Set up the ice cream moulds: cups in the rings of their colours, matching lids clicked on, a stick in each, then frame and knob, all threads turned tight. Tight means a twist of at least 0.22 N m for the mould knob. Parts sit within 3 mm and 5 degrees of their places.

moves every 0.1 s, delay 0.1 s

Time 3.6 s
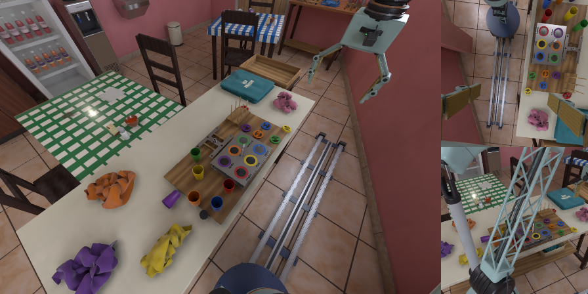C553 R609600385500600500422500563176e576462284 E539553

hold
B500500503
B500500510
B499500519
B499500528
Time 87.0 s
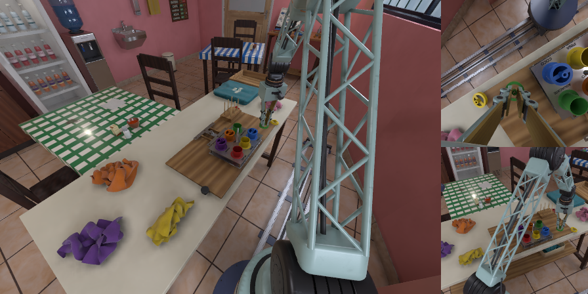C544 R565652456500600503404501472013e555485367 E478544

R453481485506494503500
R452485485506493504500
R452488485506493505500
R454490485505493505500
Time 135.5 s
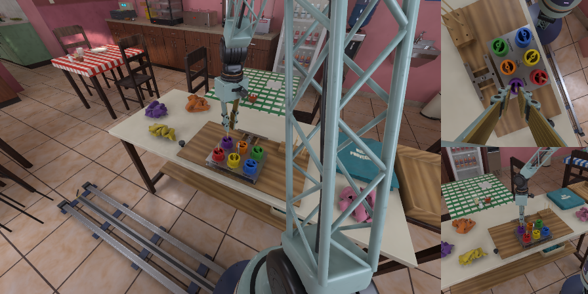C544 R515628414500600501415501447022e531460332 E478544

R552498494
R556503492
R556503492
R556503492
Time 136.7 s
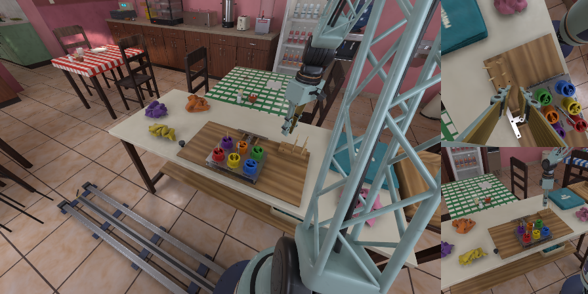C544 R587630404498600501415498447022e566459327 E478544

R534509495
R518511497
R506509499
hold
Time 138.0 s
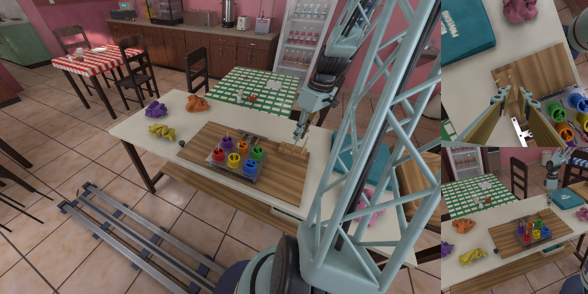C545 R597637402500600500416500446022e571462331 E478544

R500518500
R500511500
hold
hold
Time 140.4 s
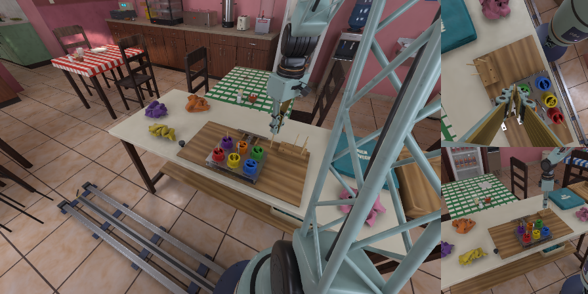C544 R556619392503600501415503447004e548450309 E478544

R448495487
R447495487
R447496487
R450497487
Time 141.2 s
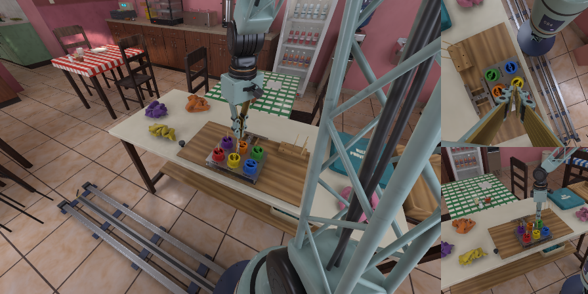C544 R519617383502600501415502447004e535448302 E478544

hold
hold
hold
hold
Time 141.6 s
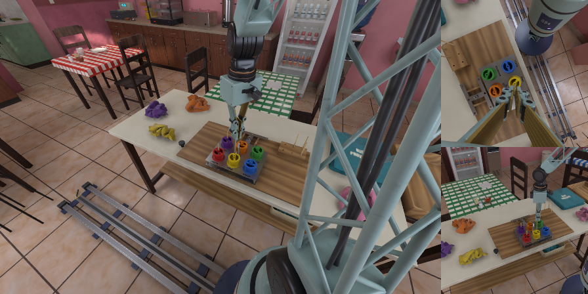C544 R518618383500600500415500447004e535448302 E478544

hold
R500506500
R500511500499499500500
R500515501
R500518500
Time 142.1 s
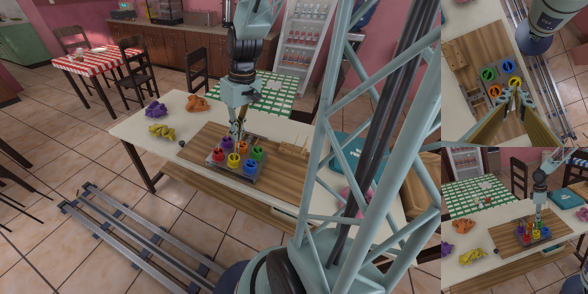C545 R518621383500600499416500446004e534450307 E478544

R500526500
R500533500
R500535500
R500531500
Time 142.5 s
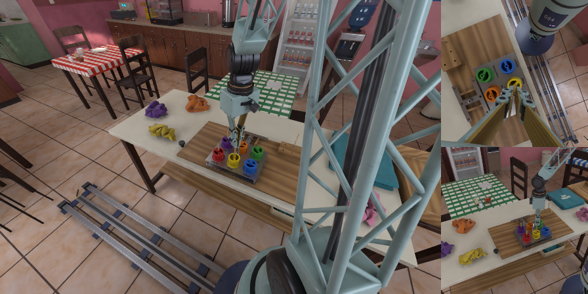C545 R518634383500600498416499446004e532454318 E478544

R500522499
R500513500
R500505499
hold
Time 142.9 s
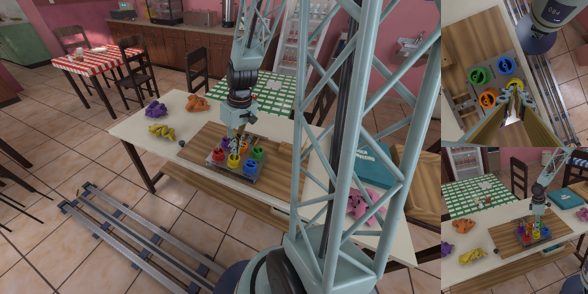C544 R518642383500600499416500446004e531457324 E478544

hold
hold
R500501500500500500516
hold
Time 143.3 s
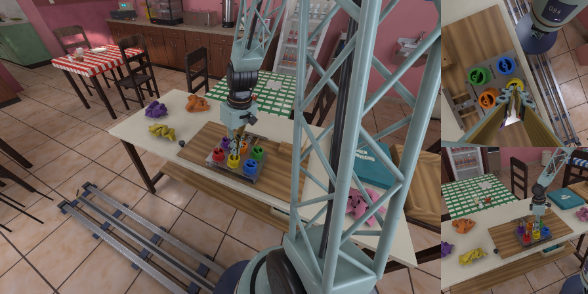C544 R518642383500600499416500446004e531457324 E478544

hold
hold
hold
hold
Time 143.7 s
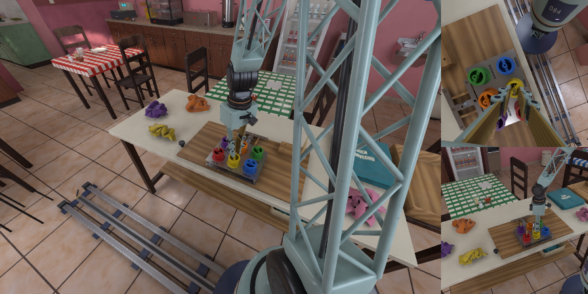C544 R518642383500600500416500446022e531457324 E478544

R500498500
R500493500
R501485501
R504472502
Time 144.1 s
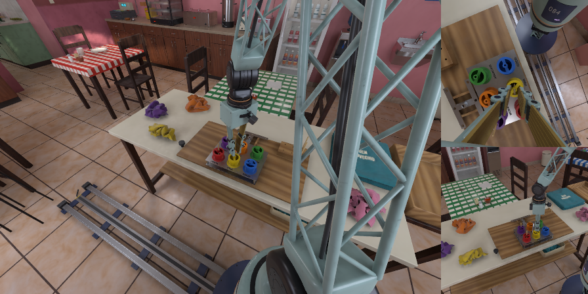C545 R518640383500600500416500446022e531456322 E478544

R510464504
R524472508
R539487514
R547497518
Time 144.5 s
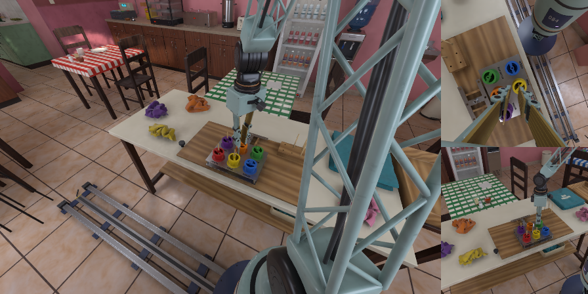C544 R526628386500600500416500446022e536452312 E478544

R549501518
R549503518
R550503518
R549503517
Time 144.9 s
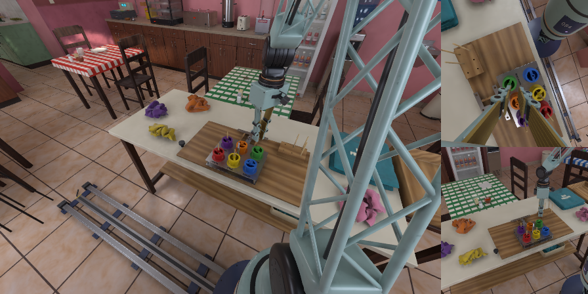C544 R547628393498600499416498446022e545453317 E478544

R549503518501501497500
R550504518
R550504518
R550503518
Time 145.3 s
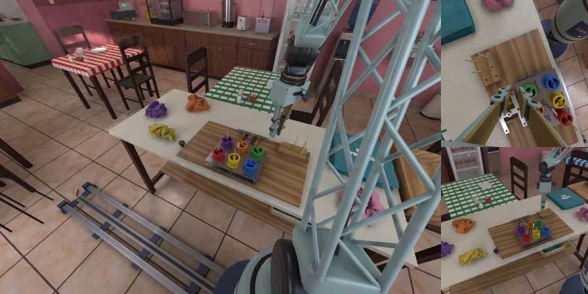C544 R571629402498600499415498447022e558457325 E478544

R549503517
R549503517
R547504518
R542506516
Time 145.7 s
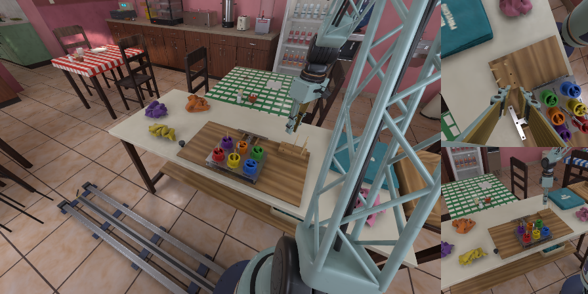C544 R592630410498600499415498447022e569462331 E478544

R534508512
R521510507
R509510503
R502507501
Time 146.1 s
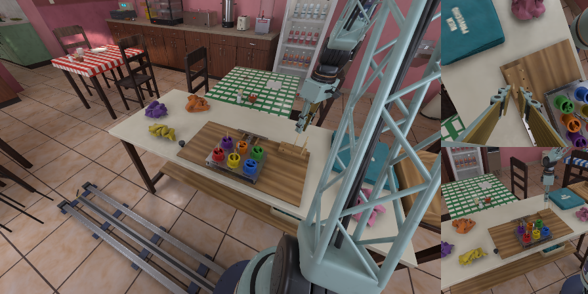C545 R602634413499600499415498447022e574465336 E478544

hold
hold
hold
hold
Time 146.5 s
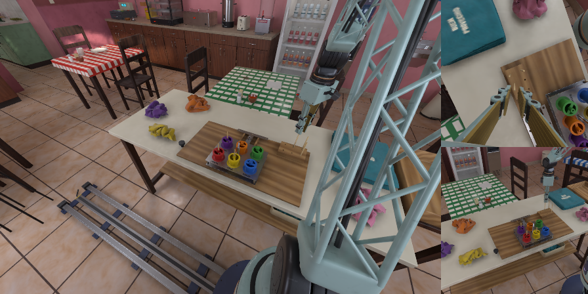C544 R602635413500600500415500447022e574465336 E478544

R500505500
R501511500
R501518501
R500521500
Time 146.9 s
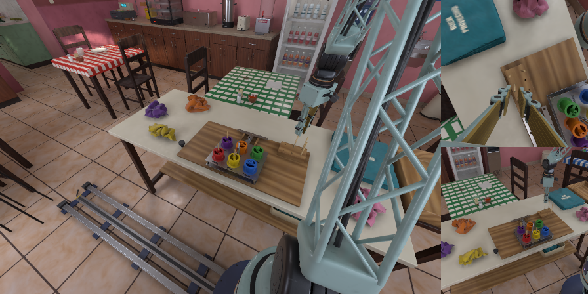C544 R603639413500600500415500447022e575467339 E478544

R500517500
R500510500
R500505500
hold
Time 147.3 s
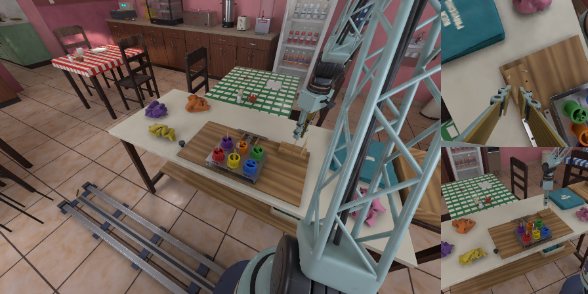C545 R603645413500600500415500447022e576470343 E478544

hold
R500499500500500500478
hold
hold
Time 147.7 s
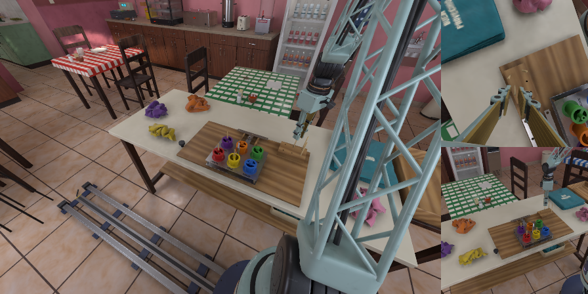C544 R603644413500600500415500447018e576470343 E478544

hold
hold
hold
R500499500
R500494500
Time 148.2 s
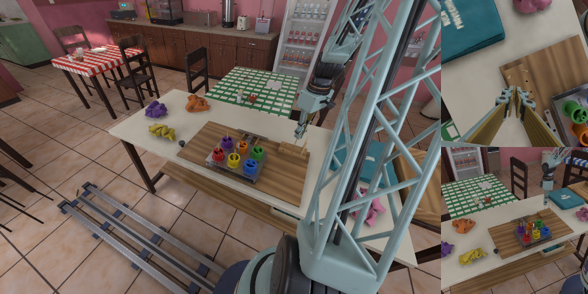C545 R603644413500600500415500447004e576470342 E478544

R500486499
R497474497
R491466494
R477470487
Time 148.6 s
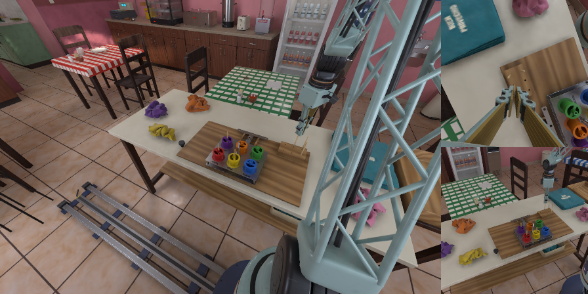C544 R601634412500600501415501447004e573464335 E478544

R464480479
R458486475
R458487474
R458488474
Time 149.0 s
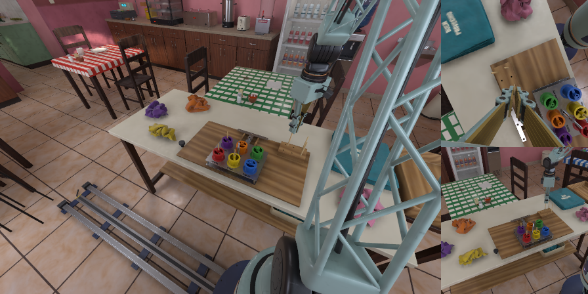C544 R586627403502600501415502447004e564458325 E478544

R457489474
R457489474
R457489474
R457489474
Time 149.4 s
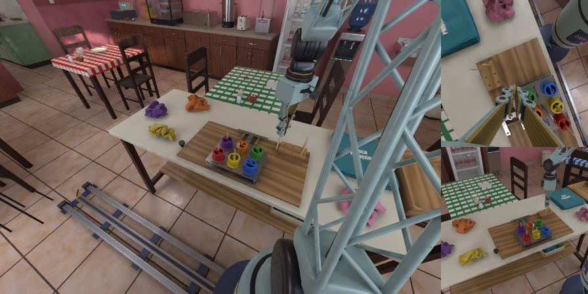C544 R565621391502600501415503447004e552451310 E478544

R457490474
R457491473
R458492474
R463494477
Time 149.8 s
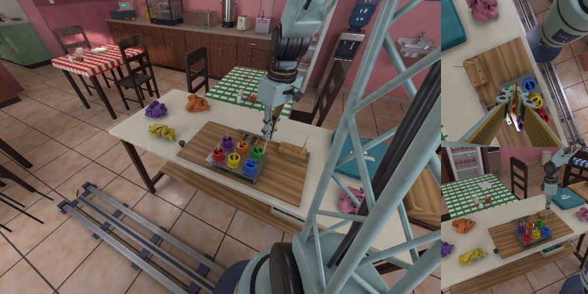C544 R546617379503600501415503447004e545447297 E478544

R469497481
R480502489
R490506494
hold
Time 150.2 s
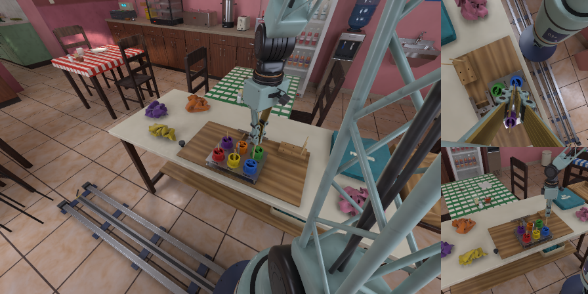C544 R537617374502600501415502447004e542446293 E478544

hold
hold
hold
hold
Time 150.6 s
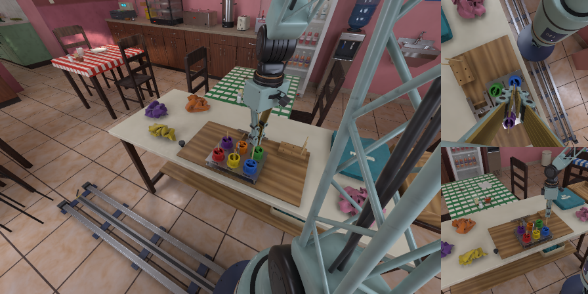C544 R537618373500600500415500447004e542446294 E478544

R499506500
R499512499
R499516500
R500518500
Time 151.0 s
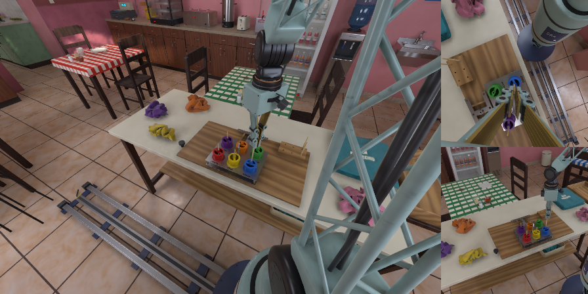C545 R537621373500600499415500447004e542447296 E478544

R500525500
R500532500
R500534500
R500531499
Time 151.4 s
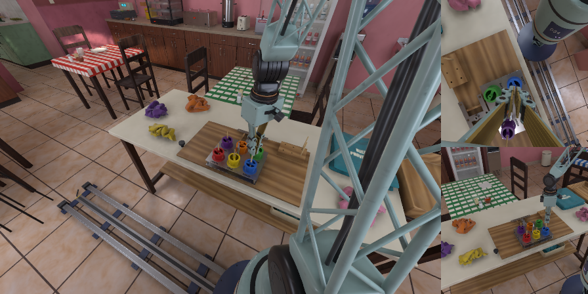C545 R536635373500600499415499447004e541451311 E478544

R500522499
R500513501
R500506500
hold
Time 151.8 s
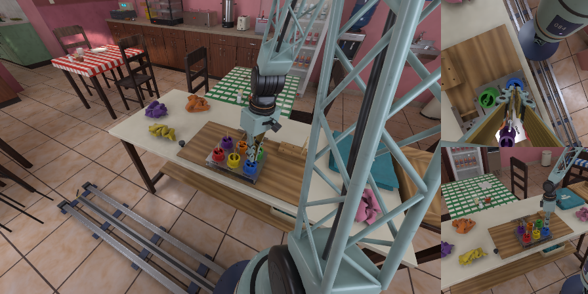C545 R536642373500600500415500447004e540454318 E478544

hold
hold
R500501500499500500516
hold
